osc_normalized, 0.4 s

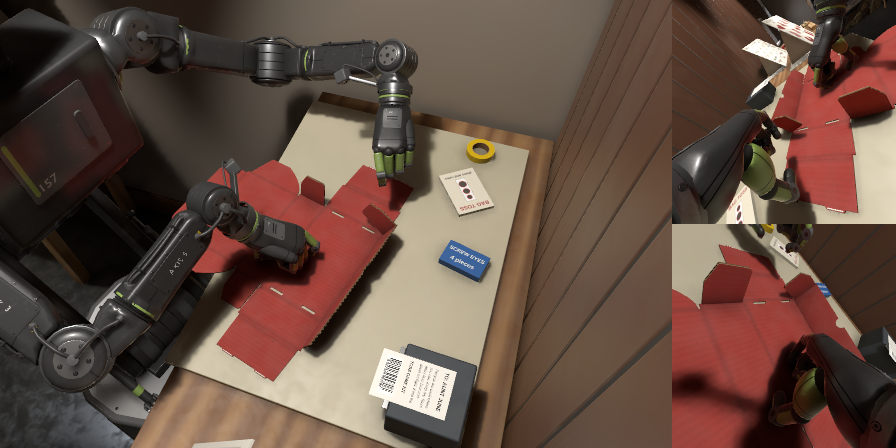R 406 138 10, -3 -2 -100, 82 56 -4, 28, tips 16 17 107, 16 76 106, 6 44 74, -10 40 66, -21 39 59. L 483 363 71, 16 -24 -96, -43 86 -29, 31, tips 15 -15 109, 16 -78 109, 6 -44 74, -9 -40 66, -21 -39 60. Base. Camera 809 -256 895, -34 47 -81, 84 54 -3

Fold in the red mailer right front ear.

[0.000, 0.000, 0.000, 0.000, 0.000, 0.000, 0.27, 0.000, 0.000, 0.000, 0.000, 0.000, 0.000, 0.000, 0.000, 0.000, 0.000, 0.000, 0.000, 0.000, 0.000, 0.000, -0.036, 0.202, -0.261, 0.077, 0.089, 0.001, 0.39, 0.002, -0.009, -0.009, 0.000, 0.000, 0.000, 0.000, 0.000, 0.000, 0.000, 0.000, 0.000, 0.000, 0.000, 0.000, 0.000, 0.000, 0.000]
